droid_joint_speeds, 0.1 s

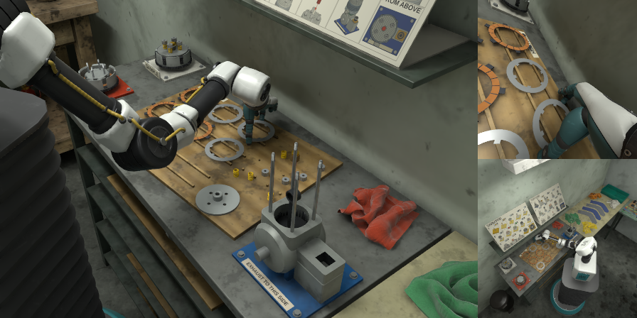R joints 18 29 76 39 -56 -17, 536 -423 26, 6 1 -100, 99 13 6, 96, tips 16 -20 119, 23 110 123, 4 91 125, -15 125 114, -28 111 98. Torso joints 449. Base. Camera -494 -776 759, 74 29 -61, 36 -93 0

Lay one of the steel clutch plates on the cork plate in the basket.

[-0.01, 0.09, 0.25, 0.01, -0.19, 0.16, 0.06, 0.000, 0.000, 0.000, 0.000, 0.000, 0.000, 0.000, 0.000, 0.000, 0.000, 0.000, 0.000, 0.000, 0.000, 0.000, 0.000, 0.000, 0.000, 0.00]
